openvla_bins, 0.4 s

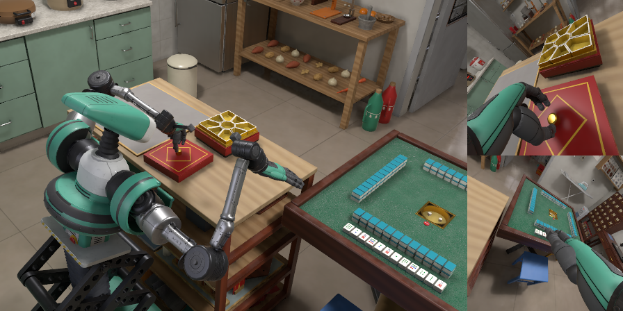R 109 110 1483, -6 81 59, 90 -21 38, 30, tips 55 104 74, 26 144 96, 4 154 102, -18 145 97, -40 124 85. L -223 -41 1941, -4 76 64, -25 62 -75, 36, tips 15 -21 124, 24 -72 126, 6 -72 125, -10 -40 66, -21 -39 60. Base. Camera 1194, 6 -81 -58

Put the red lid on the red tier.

128 128 128 128 128 128 79 128 128 128 128 128 128 128 128 128 128 128 128 128 128 128 127 143 137 128 127 128 95 128 128 128 128 128 128 128 128 128 128 128 128 128 128 128 128 128 128
